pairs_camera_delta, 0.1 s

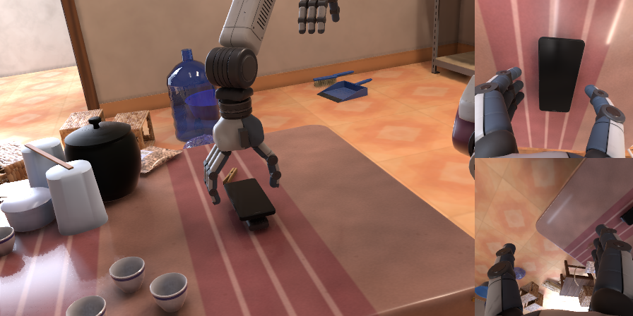R 205 -326 1135, 11 91 40, -52 39 -76, 126, tips 0 -75 145, 23 74 147, 0 74 147, -23 74 147. L 12 54 935, 9 92 39, 97 -17 17, 103, tips 0 62 146, 23 -59 147, 0 -58 147, -23 -59 147. Camera 901, -11 -91 -40

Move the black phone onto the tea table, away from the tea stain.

R: position x=+0 y=+0 z=+0 | L: position x=+2 y=+13 z=+6 rotation rx=+0.0 ry=-0.1 rz=+0.2 grip=-10 thumb thumb_x=+0 thumb_y=-6 thumb_z=+0 index index_x=+0 index_y=+4 index_z=+0 middle middle_x=+0 middle_y=+4 middle_z=+0 ring ring_x=+0 ring_y=+4 ring_z=+0
